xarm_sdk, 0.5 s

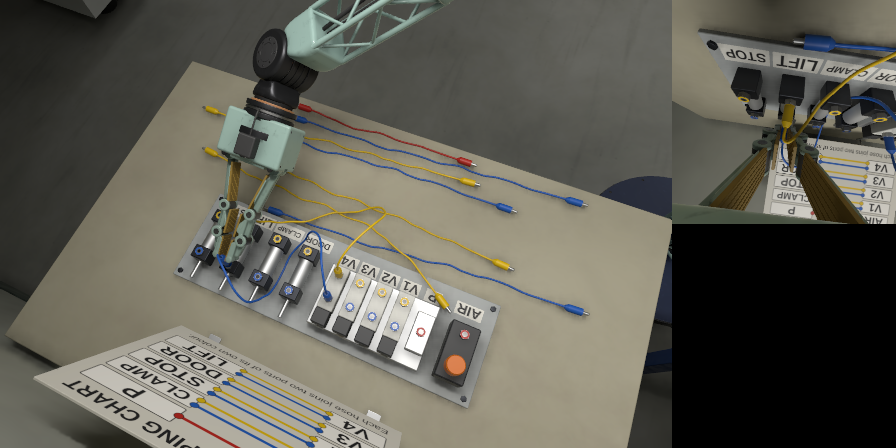R 989 681 86, -1 88 -48, -100 -2 -1, 12. Camera 647 814 839, 22 -31 -92, -90 -42 -8
arm.set_servo_cartesian([988.7, 681.5, 86.0, -178.8, 61.4, -88.0])
arm.set_gripper_position(60)

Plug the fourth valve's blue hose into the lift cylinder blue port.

arm.set_servo_cartesian([989.2, 681.2, 65.9, -178.8, 61.6, -87.9])
arm.set_gripper_position(2)
